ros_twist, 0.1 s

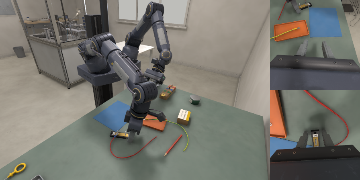R 631 -359 16, -17 -12 -98, 60 -80 -1, 42. L 511 -140 88, 3 -74 -67, -100 -4 0, 42. Camera 934 -650 489, -60 61 -51, 70 71 2

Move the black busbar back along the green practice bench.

right_twist: {linear: {x: 0.001, y: 0.001, z: 0.019}, angular: {x: 0.00, y: 0.00, z: 0.00}}
right_gripper: {position: 0.044}
left_twist: {linear: {x: 0.000, y: 0.000, z: 0.000}, angular: {x: 0.00, y: 0.00, z: 0.00}}
left_gripper: {position: 0.042}
